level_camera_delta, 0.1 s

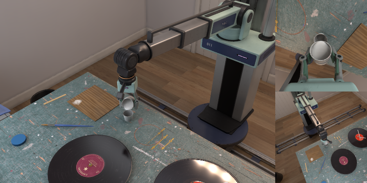R -63 817 938, 0 100 -1, -97 1 22, 52. Camera 879, -2 62 78, 100 3 0

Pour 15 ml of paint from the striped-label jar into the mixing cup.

R501502500516500497494
